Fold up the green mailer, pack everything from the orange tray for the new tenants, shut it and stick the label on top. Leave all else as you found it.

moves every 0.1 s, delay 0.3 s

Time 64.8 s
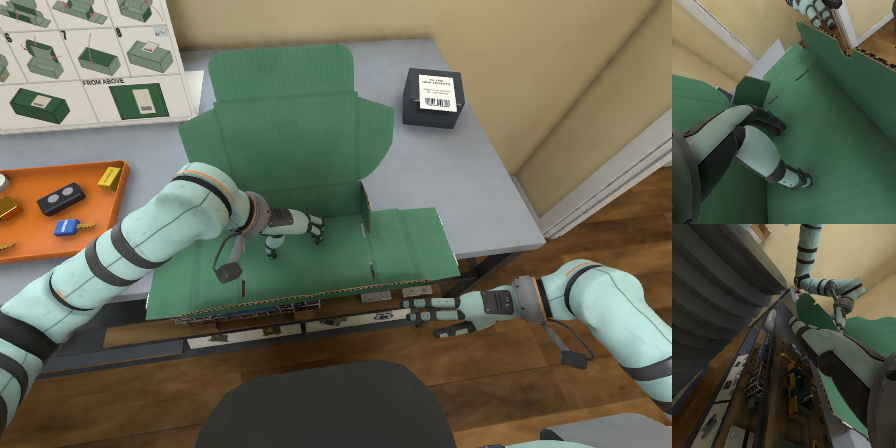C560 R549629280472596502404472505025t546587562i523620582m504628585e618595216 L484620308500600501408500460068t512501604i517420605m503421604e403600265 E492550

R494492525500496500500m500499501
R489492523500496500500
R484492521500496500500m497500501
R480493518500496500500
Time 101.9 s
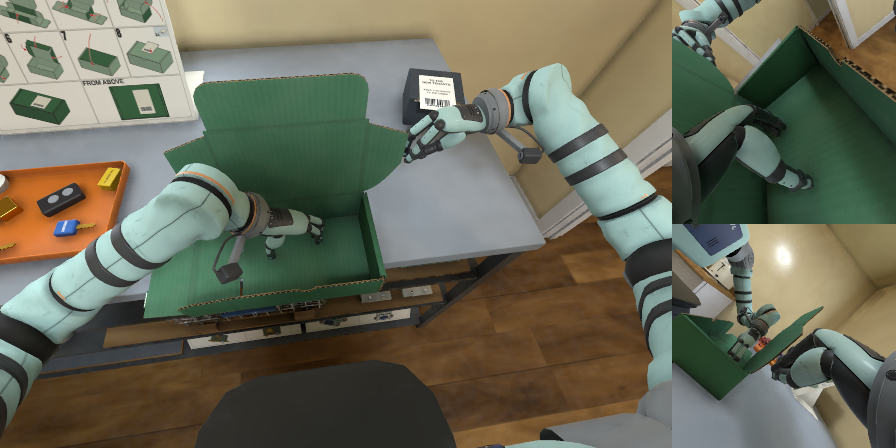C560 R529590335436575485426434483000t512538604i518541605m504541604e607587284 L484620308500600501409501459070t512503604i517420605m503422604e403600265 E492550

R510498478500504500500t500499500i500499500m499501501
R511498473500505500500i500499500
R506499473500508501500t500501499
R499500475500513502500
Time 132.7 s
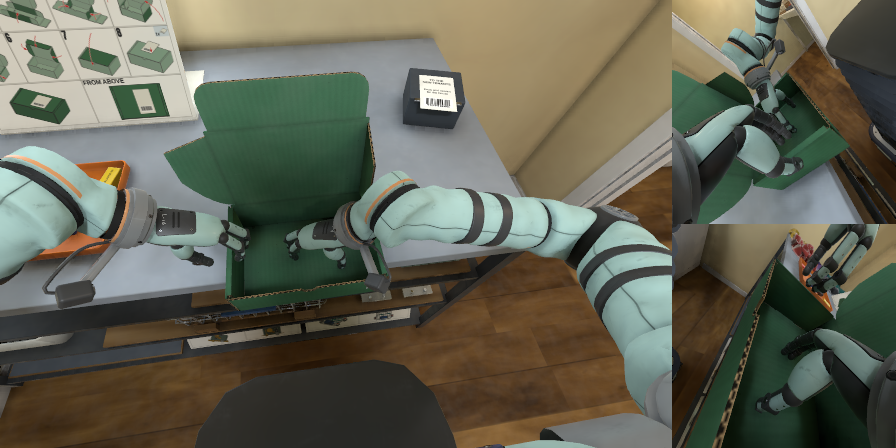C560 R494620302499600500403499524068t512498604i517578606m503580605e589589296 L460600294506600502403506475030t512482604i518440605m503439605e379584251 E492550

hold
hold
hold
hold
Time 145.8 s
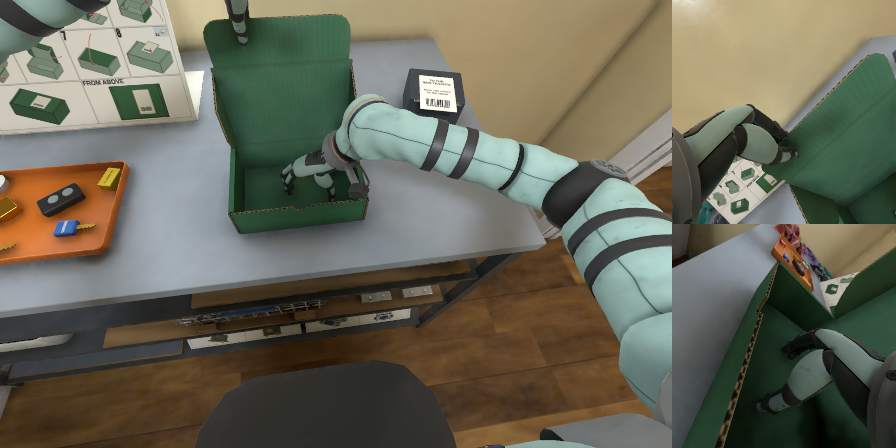C560 R489620337499600501403499522071t513497604i518581606m503581605e580578306 L469557356497598517515518403000t513468605i518455606m504455606e410539293 E492550

L501503488517500502500t506463474m501513492
Rm502500502 L501505489516500502500i497529482m502514492
Rt500503500 L500506490517500503500t506465476
Rm503500502 L500508491517500503500m502515491
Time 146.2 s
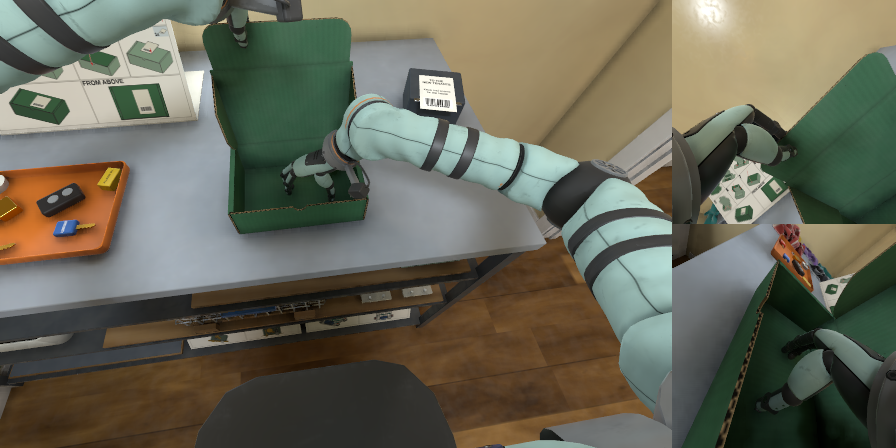C560 R489620337499600501403499523071t513498604i518581606m503581605e580578306 L469557353495594535514535407000t513465604i518456605m502455605e406543292 E492550

L500509492516500502500
L500511493516500503500
Rm503499502 L500513494517500503500e499516498
L500514495517500502500e499515498
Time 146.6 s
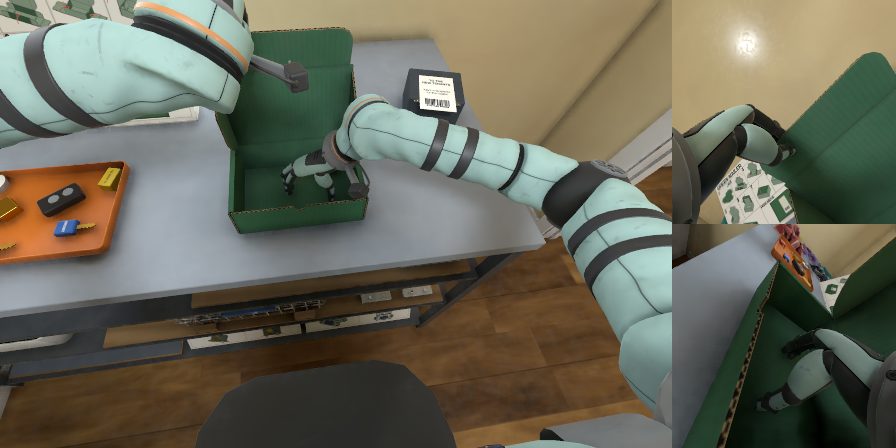C560 R489620337499600501403499523071t513498604i518581606m503582605e580578306 L470558350491581558512558420000t513464603i518455606m503455605e403549291 E492550

L500515496516500502500e500516498
Rm503498502 L500517497516500503500e501516498
Rt501502501 L500517498516500503500e502515499
L499516499516500503500e502515499
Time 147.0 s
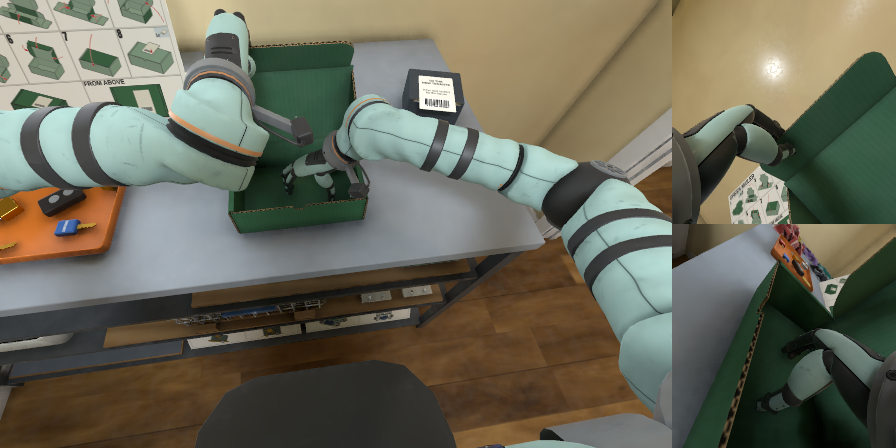C560 R489620337499600501403498523071t513498604i518581606m503582605e580579307 L470560347488563577510578438000t513463603i518455606m503454605e403555290 E492550

L499515499516500502500t506465476m501515492e503514499
L499515500516500502500
L499515500516500503500
Rm502499501 L499515500516500503500
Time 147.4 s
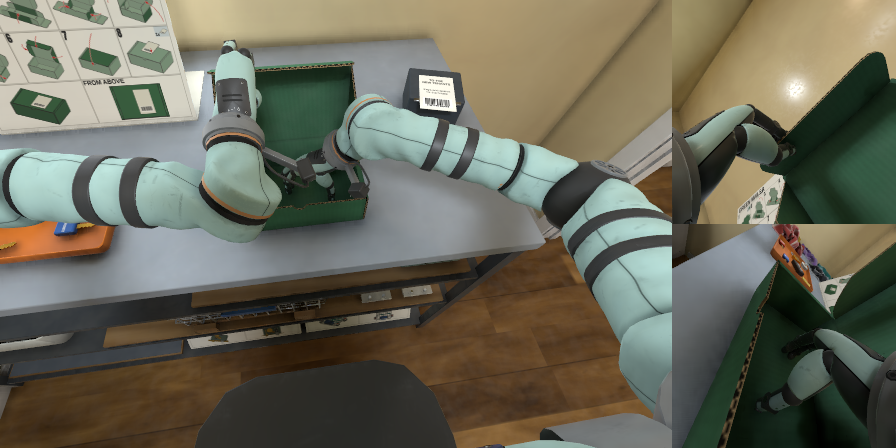C560 R489620337499600501403498523071t513498605i518581606m503581606e580578307 L470564345486540591506592460000t513463603i518455606m503454605e403561289 E492550

L499515501515500502500t506463474i497529483m500514493
L500510501509500501500
Rt500503500
hold
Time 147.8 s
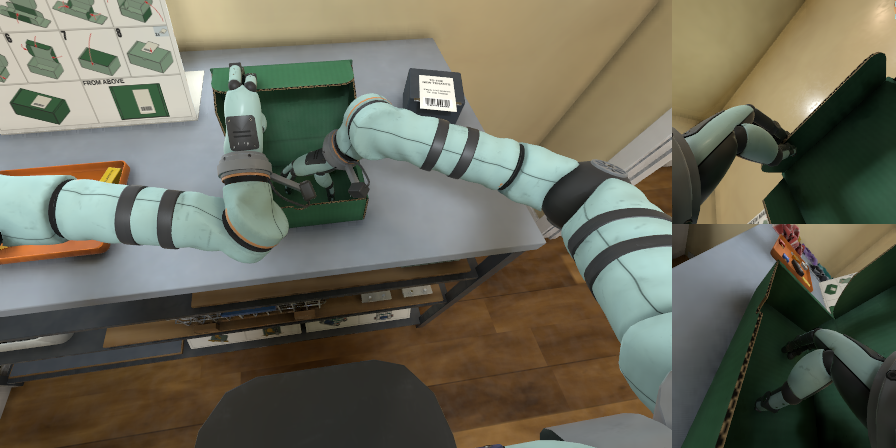C560 R489620337499600501403498523071t513498605i518581606m504581606e580578306 L470568344485514598502599486000t513465604i518456606m504455605e405567289 E492550

hold
hold
L500498502492500499500e498491502
L499494502485500498500
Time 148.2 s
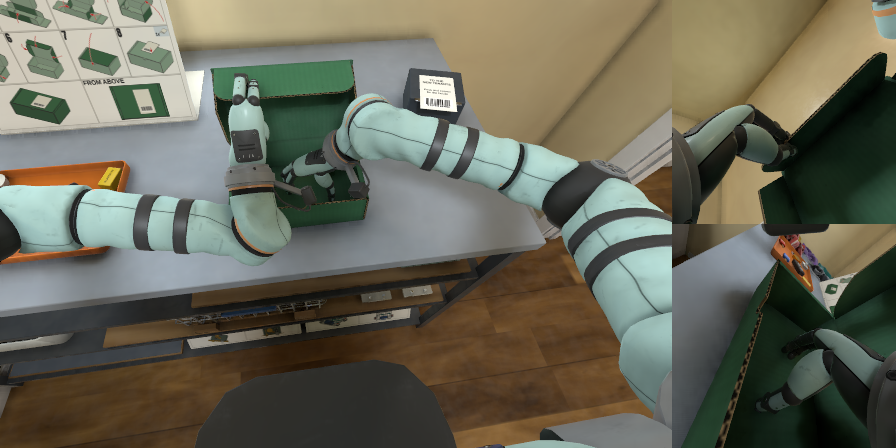C560 R489620337499600501403499523071t513498604i518581606m503581605e580578306 L471570344485505599501600495000t514465604i518456606m506455605e407570288 E492550

Rt500503501 L500492501483500498500
L500491501484500498500
Rm502498502 L499491502484500498500
L500491503483500498500e496487501
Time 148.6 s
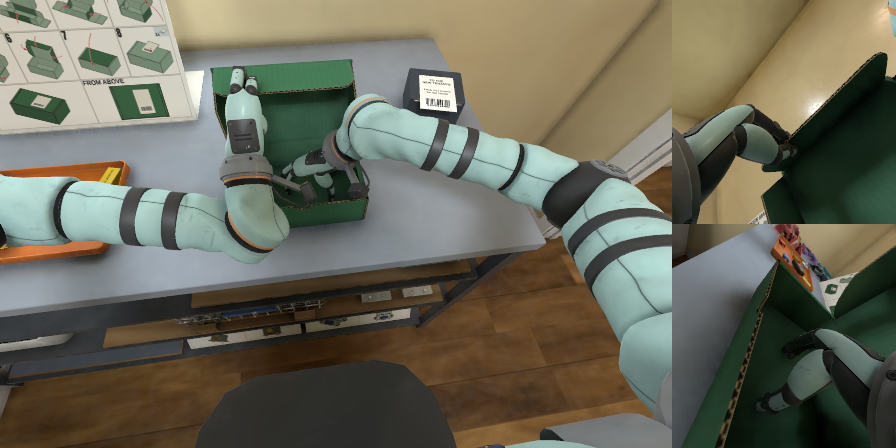C560 R489620337499600501403499523071t513498604i518581606m504581605e580578306 L470568344485519597503598482000t514465604i518456606m506455605e406567289 E492550

Rt499503500 L500492503483501497500e497486501
L499491504484500497500e498488501
L499491504485500498500t506462472i497527483m499512493e499489502
Rt499504500 L500492504486500498500e499489502
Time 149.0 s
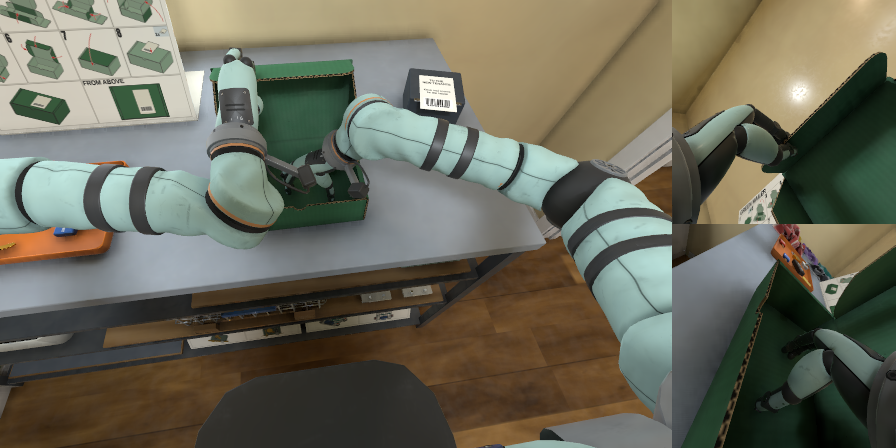C560 R489620337499600501403499523071t513498605i518581606m504581605e580578306 L470565345486542590506591459000t514465604i518456606m506456605e404562289 E492550

L500495503491500499500e500494501
L499498501t507462473i497526484m502510494
hold
hold
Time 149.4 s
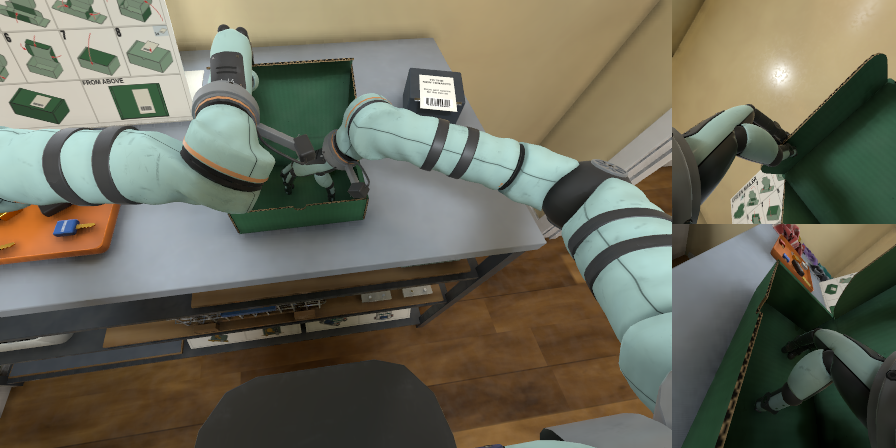C560 R489620337499600501403499523071t513498604i518581606m504581605e580578306 L470562346488560579509580441000t513466604i518457606m501456604e403557289 E492550

Lt505468482i498520489m503508496
Rt499504501 Lt501488495i499507497m501503499
Lt500501500i500499500m499500500
Lt500501500i500499500m499499500
Rm502498501 Lt500502500i500499500m499498500
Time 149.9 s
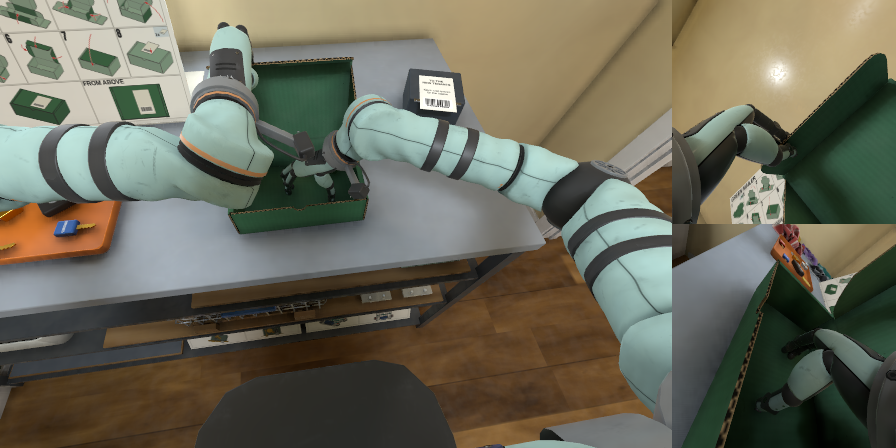C560 R489620337499600501403498523071t513498604i518581606m504581605e580578306 L470562346488561578509579440000t513466604i518457606m502456604e403557289 E492550

Lt500502499i500498499m500498499
Lt500505499i500494499m500494499
Lt500510500i500487499m500489500
Lt500513501i500483499m500486501
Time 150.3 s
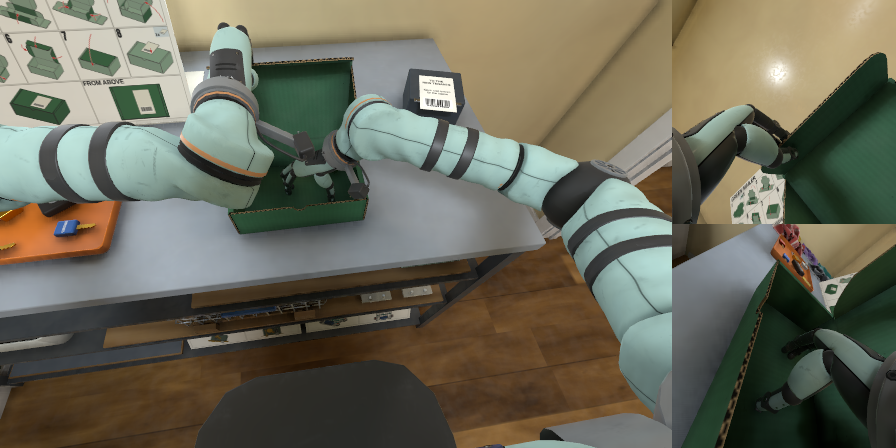C560 R489620337499600501403499523071t513498605i518581606m504581605e580578306 L470562346488561578509579440002t513469604i518454606m501454605e403557289 E492550

Lt500510501i500489500m501490501
Li500495501m502495501
Li500500501m503499500
hold
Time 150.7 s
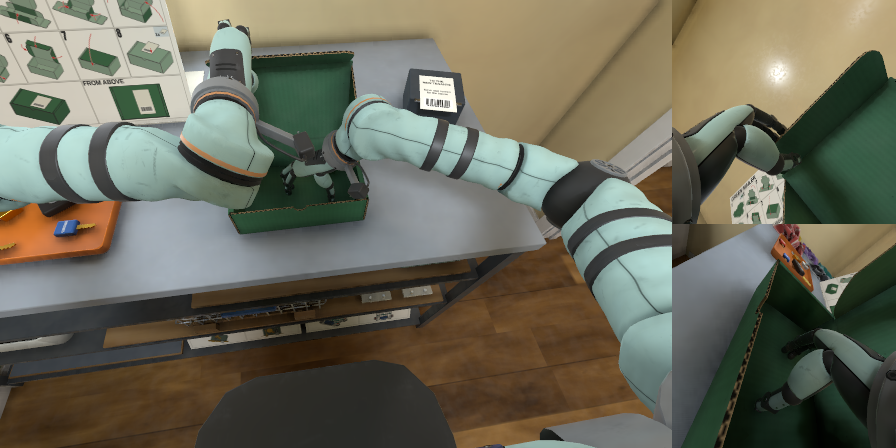C560 R489620337499600501403499523071t513498605i518581606m504581605e580578306 L470562346488561578509579440024t513478604i518441605m501442605e403557289 E492550

Lm501500500
hold
hold
R501507498m501498502 L500498498
R501495498 L500492491499501500500
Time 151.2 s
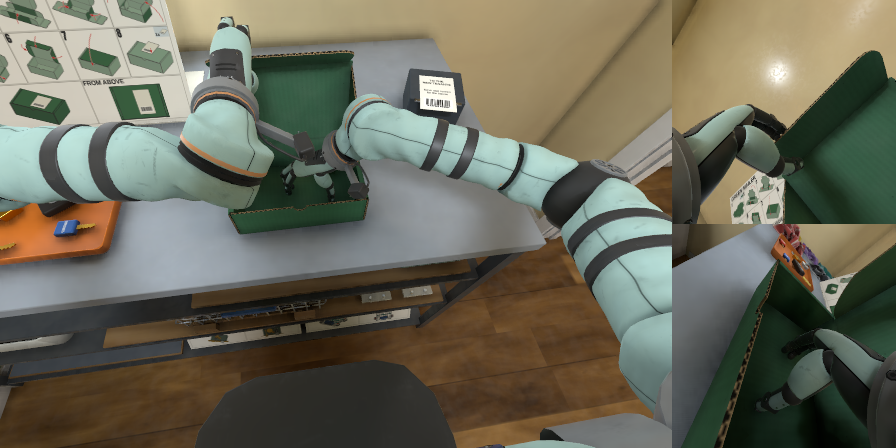C560 R489620337499600501403499523071t513498605i518581606m504581605e580578306 L470562346488561578509579440031t513482605i518439605m503440605e403557289 E492550

R500480498 L499487483498503500500
R499463499t500499500 L487490479493511501500
R501455498t500497500m499501499 L474497479487520503500
R509457494501501501500 L466503480483527504500e436451438
R522465492501503502500 L462507483481530505500
